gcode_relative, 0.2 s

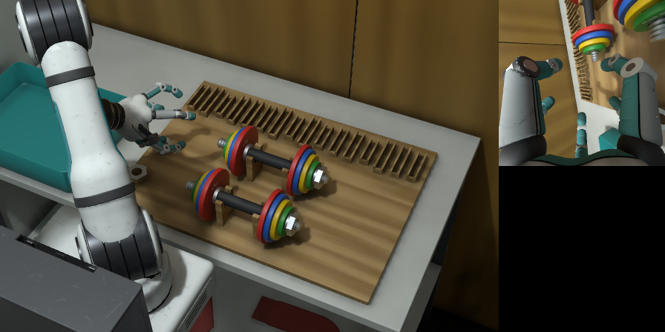R 528 206 197, 73 -41 -54, 4 82 -57, 102, tips 0 -59 146, 55 -18 146, 35 48 146, -35 48 146, -56 -18 146. Base. Camera -482 -537 1354, 60 33 -73, 45 -89 -3

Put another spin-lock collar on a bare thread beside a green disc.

G91 G1 X-6.9 Y21.9 Z0.5 A-8.7 B3.9 C13.8 S102.4
